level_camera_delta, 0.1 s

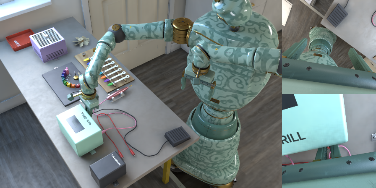R -261 1140 977, -12 99 -7, -58 -1 81, 11. L 230 921 910, 0 100 0, -85 0 52, 110. Base. Camera 1188, 0 72 70, 100 0 0

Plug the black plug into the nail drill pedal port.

R495499497499500501490 L499500499500500500500 B500500500
